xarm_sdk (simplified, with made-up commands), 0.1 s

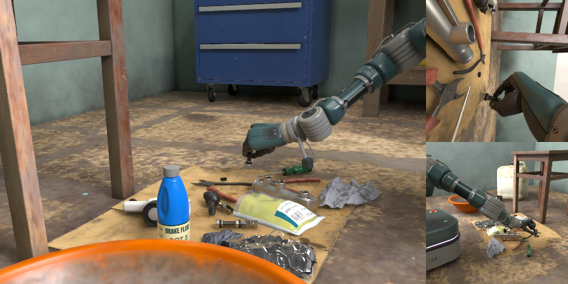R 656 -323 77, 44 -67 -59, 89 42 18, 1, tips 17 36 125, 16 59 125, 6 44 65, -10 42 57, -22 41 52. Camera 494 936 424, 21 -95 -24, -98 -21 -2
arm.set_servo_cartesian([656.2, -322.6, 77.1, 162.8, 51.8, 101.7])
arm.set_gripper_position(7)
arm.move_thumb(17.2, 35.7, 124.5)
arm.move_index(16.2, 58.6, 125.3)
arm.move_middle(6.4, 44.5, 64.5)
arm.move_ring(-10.4, 41.9, 56.9)
arm.move_little(-21.7, 41.1, 51.6)

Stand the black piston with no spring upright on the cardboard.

arm.set_servo_cartesian([656.9, -321.9, 70.1, 171.6, 57.2, 115.4])
arm.set_gripper_position(0)
arm.move_thumb(17.9, 42.9, 122.4)
arm.move_index(17.1, 52.3, 123.4)
arm.move_middle(6.4, 44.5, 64.7)
arm.move_ring(-10.6, 42.2, 56.9)
arm.move_little(-21.1, 40.7, 51.8)
